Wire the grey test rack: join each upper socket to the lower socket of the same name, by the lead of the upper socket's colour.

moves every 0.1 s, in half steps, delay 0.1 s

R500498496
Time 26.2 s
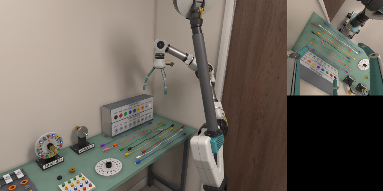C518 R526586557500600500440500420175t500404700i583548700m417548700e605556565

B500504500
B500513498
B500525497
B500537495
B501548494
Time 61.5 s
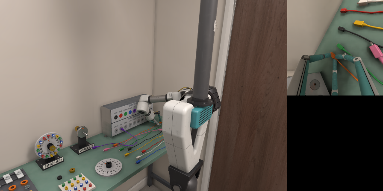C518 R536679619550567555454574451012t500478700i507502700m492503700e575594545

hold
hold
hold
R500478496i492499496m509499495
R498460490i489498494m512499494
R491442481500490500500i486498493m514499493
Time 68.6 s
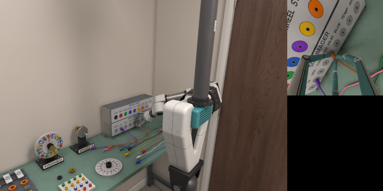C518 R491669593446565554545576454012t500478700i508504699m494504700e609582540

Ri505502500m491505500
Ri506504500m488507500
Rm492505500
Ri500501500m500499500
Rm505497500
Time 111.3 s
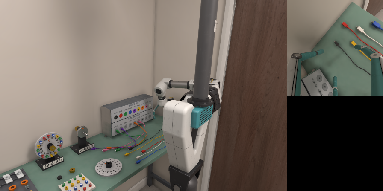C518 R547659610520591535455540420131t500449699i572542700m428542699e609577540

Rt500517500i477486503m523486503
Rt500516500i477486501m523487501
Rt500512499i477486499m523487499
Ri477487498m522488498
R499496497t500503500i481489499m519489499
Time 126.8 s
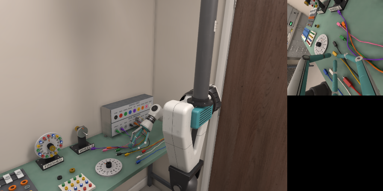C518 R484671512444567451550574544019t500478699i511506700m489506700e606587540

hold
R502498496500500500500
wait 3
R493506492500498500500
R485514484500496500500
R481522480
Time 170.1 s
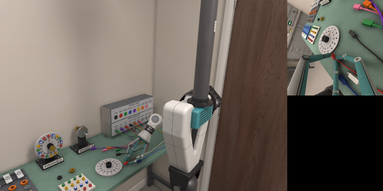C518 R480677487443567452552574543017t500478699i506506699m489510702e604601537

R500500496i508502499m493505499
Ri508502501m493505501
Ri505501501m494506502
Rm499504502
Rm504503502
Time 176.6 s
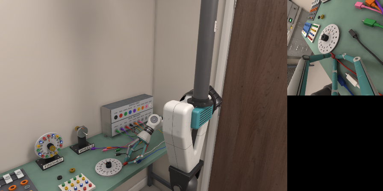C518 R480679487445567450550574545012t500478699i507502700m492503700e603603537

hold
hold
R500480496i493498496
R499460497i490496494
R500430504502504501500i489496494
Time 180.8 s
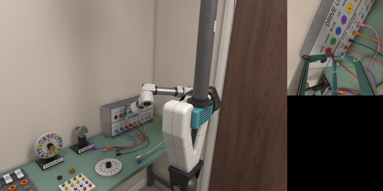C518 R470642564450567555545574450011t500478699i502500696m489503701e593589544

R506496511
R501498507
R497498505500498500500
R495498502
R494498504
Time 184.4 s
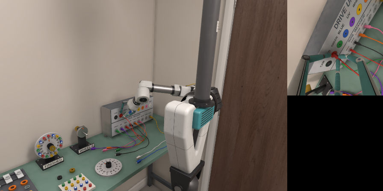C518 R464639569450568553548573451023t500478699i513512702m497514700e587589545

R521516497
R520512494
R511504494i484491494m513497496
Ri486494495m514501496
hold
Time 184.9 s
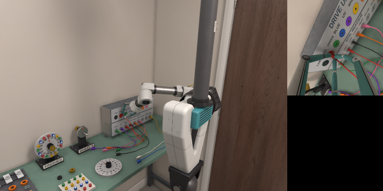C518 R467641568448567553546575452011t500478699i506500700m492502700e593589544

R503500497i487496495
Ri486495495m514501496
Rm514500496
Ri508504500m495503500
Ri511507500m492506500
Ri510507499m489508499
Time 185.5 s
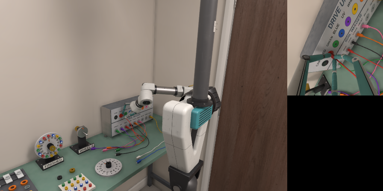C518 R468642568448567554546575452011t500478699i505499699m491502700e593589544

Ri506505500m493506500
R500496496i499501500m501500500
Ri497500501m506498500
Rm506497500
Ri498500500
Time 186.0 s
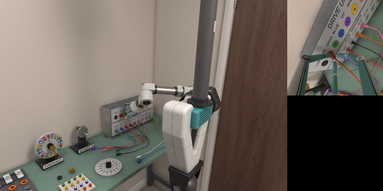C518 R468642568448567554546575452023t500478699i514506699m485508700e593589544

hold
Rm501500500
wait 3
Re508524493
Re508548486
Re508562482
Re506568478
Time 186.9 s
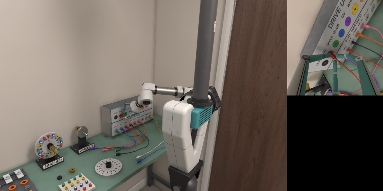C518 R468642568448567553547575452019t500478699i511506699m489507700e594594543

Re505570476
Re502576472
Re499580469
Re495586463
Re491590456
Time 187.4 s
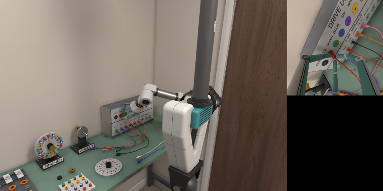C518 R468642568448567553547574452019t500478699i511506699m489507700e593606539

Re485592451
Re479596446
Re473598439
R501498498e465598433
Re456596427
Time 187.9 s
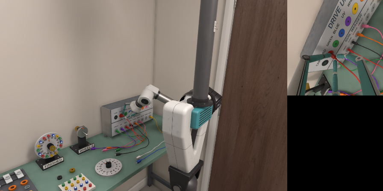C518 R468642568448567553547574452019t500478699i511506699m489507700e589625529

Re450594422
Re442590416
Re438582414
Re453558434
hold
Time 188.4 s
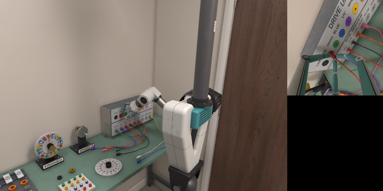C518 R468641568448567553547575452019t500478699i511506699m489507700e578643514

hold
R502498496
hold
hold
R503496495
R511488485
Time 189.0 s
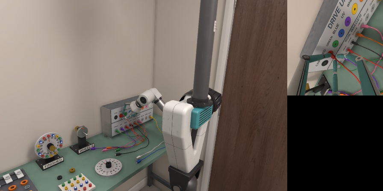C518 R468642568448567553546575452019t500478699i511506699m489507700e575647509

R523478473500498500500
R537472458500490500500
R549472441500478500500
R556482431500462500500e590494491
R561492425500446500500e610490485
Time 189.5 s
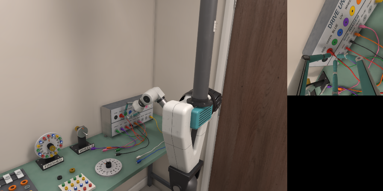C518 R474638561444567550550575456019t500478699i511506699m489507700e583647509

R561506420500432500500e623486477
R558516417500424500500e625482472
R554526415500420500500e614480468
R550534415500418500500e596480467
R547540416499418502500e577482472
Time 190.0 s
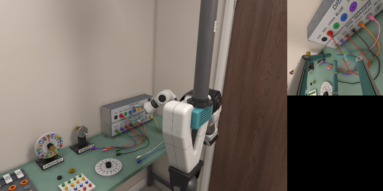C518 R483641545429567523564574480019t500478699i511506699m489507700e602645505

R542546418499418502500e558484480
R539550419499418502500e538486489
R537554420500418500500e521488498
R534558421500418500500e507490508
R531560422500420500500e495492515
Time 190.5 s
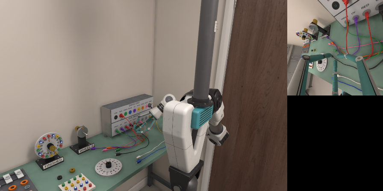C518 R492650526428567482565574517019t500478699i511506699m489507700e613642501

R529562427500426500500e487494518
R526562433500434500500
R522562442500450500500
R520562447500466500500
R516556461
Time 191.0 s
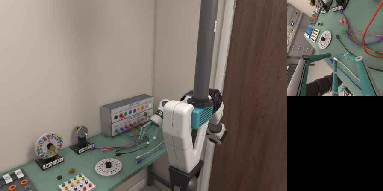C518 R499663511445567450549574545019t500478699i511506699m489507700e612641504

R512546475
R507528485500496500500
R502514492
hold
hold
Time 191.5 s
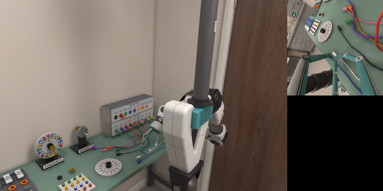C518 R501672505449567445545574549019t500478699i512506699m489507700e613642501

hold
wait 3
R493510490
R486520483
R484530477
R485530480
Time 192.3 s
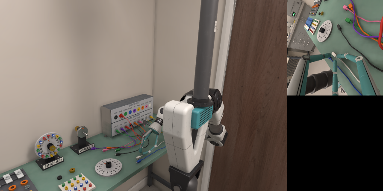C518 R500674504450567445545574549019t500478699i512506699m489507700e612643500

R489526482e492514483
R491518485
R492510490
R496504494
Ri500501500
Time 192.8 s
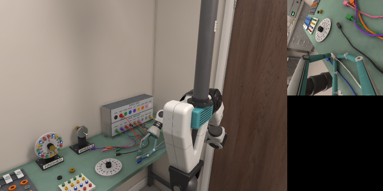C518 R498678501449567445545574549018t500478699i511506699m489506699e611645498

Ri500502501m499502501
Ri501503501m499504501
Ri501505502m499505501
Ri491498500m510499499
Ri491499500m511499499
Ri489498499m511499499
Ri486497496m512497497
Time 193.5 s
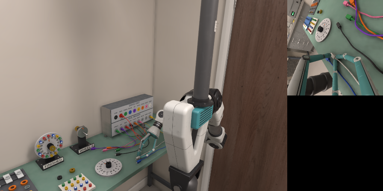C518 R497678501449567445545574549014t500478699i508504701m493504700e611645498

Ri484497494m515496495
Ri483497494m516496494
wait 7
R499500497
hold
hold
R502482501i492498495m508498496
R505464509i489499494m512497494
R513444528500502500500i488499494m515496493
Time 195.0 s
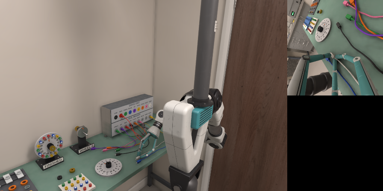C518 R498677502450567445545574549012t500478699i508502699m493502699e611645498

R523434550500506500500i483499492m519496491
R537434572500516500500i478498492m522496491e528472521
R547440590500530500500i475499491m523496491e541472506
R553450599500544500500e553478485
R556458603500554500500e558482469
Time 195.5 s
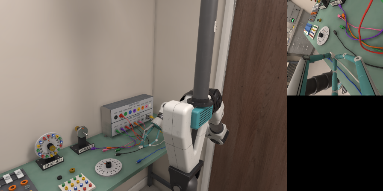C518 R504665517442567453552574542012t500478699i507503698m494502698e616640501

R557466605500560500500e556488460
R556470607500564500500e550492457
R556474607500566500500e542496456
R556478607501566498500e534500459
R556480609501566498500
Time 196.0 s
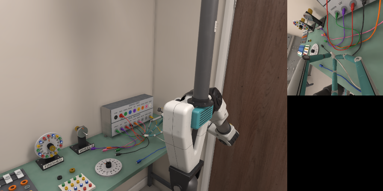C518 R514660541428567481565574516012t500478699i507504698m494502698e626638493

R553484610503566499500
R550486611502566501500
R546488611502566501500
R541492611500566500500e496508489
R535496615501566498500e487510500
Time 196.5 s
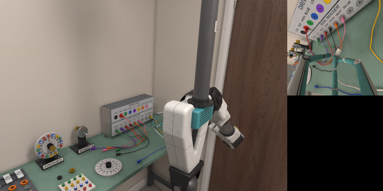C518 R524658566427567514565574486021t500478699i489507693m514494689e629639488

R527500618501566498500i514495505m483507509e478512510
R517504616503564499500
R510502584502546501500
R503500546i506495501
hold
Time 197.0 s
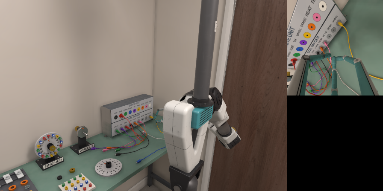C518 R528659587437567540556574464008t500478699i503506699m499497697e624641491

hold
R501496498501502498500
hold
hold
hold
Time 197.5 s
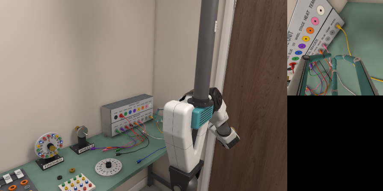C518 R529659588438567541556574463009t500478699i505503699m496500698e624641491

Ri506503501m495506502
Rm493507502
hold
hold
hold
hold
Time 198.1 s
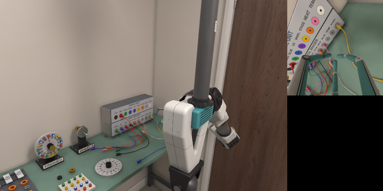C518 R529659588438567541556574463019t500478699i511506700m489506699e624641491

Rm500500499
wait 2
R502482496
R503468495499500497500
R505454489495500491500
R508446486488500483500
R514440478480500471500
R521436468474500461500
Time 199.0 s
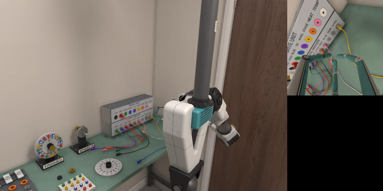C518 R530652587442572538560569460019t500478699i511506700m489507699e626634499

R528438458469500453500
R535444452467500447500
R537452453470500451500
R537462458473500459500
R533472462480500471500
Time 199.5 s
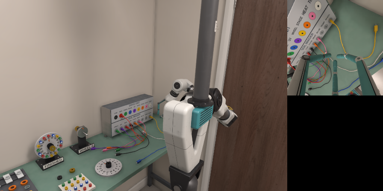C518 R537643578468592521577538449019t500478699i511506700m489507699e628611519

R525480470487500481500e506456520
R516488479e507474508
hold
hold
R500496496
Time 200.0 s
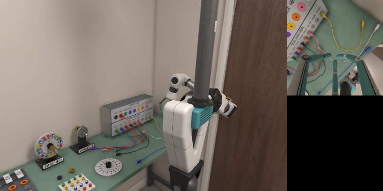C518 R542641573479597515581526447019t500478699i511506700m489507699e629605521

hold
hold
hold
R491486496
R478482494
R455496493
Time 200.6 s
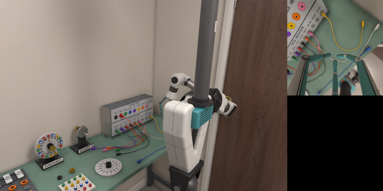C518 R541640573479597514581526447019t500478699i511506700m489507699e628603523

R432522491502502501500
R414556487501506503500
R403580486504512506500e455534517
R402600484507520510500e448568503
R405610483508524512500e447586491
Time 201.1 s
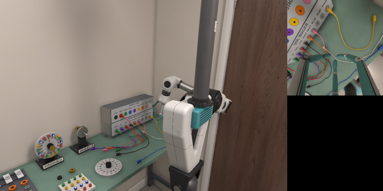C518 R525651571478596517577528443019t500478699i511506700m489507699e621604527

R424602483508522510500e462578482
R447590487507518508500e476562480
R471568491e489544482
R485550493503506503500
R494530495
